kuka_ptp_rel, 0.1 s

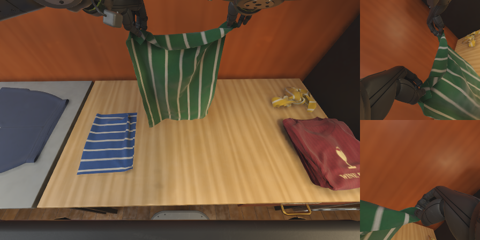R joints 138 35 -119 113 65 -72 99, 569 -133 1291, 39 0 -92, 88 -28 37, 0, tips 14 38 101, 18 49 105, 6 47 105, -11 43 102, -23 44 92. L joints 120 50 -93 118 74 -62 42, 521 105 1288, 33 0 -94, -80 53 -28, 0, tips 15 -40 101, 18 -51 106, 2 -47 105, -11 -43 102, -24 -44 92. Torso joints 808. Base. Head 0 54. Camera 127 1 1468, 58 0 -81, 0 -100 0

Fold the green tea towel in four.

R: PTP_REL {A1 -0.49, A2 0.67, A3 -0.15, A4 -0.23, A5 -0.60, A6 1.57, A7 -1.47}
R: GRIP(0.4)
L: PTP_REL {A1 0.05, A2 -0.20, A3 0.33, A4 0.59, A5 1.07, A6 -0.34, A7 0.13}
